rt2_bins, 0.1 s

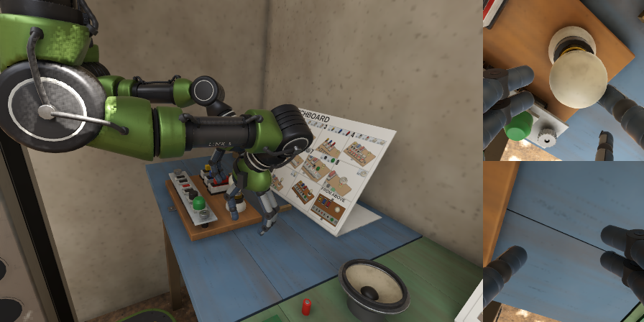R 349 -200 891, 0 0 -100, 43 -90 -1, 60, tips 0 -39 145, 12 38 147, -12 38 147. L 377 -63 932, 0 0 -100, 50 -87 0, 51, tips 0 36 145, 12 -32 146, -12 -32 146. Base. Camera 73 -599 1226, 49 79 -36, 85 -52 3

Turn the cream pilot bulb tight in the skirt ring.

0 128 128 128 128 128 128 133 128 128 128 128 128 128 128 128 128 124 135 128 128 128 128 158 128 128 128 128 128 128 128 128 128 128 128 128
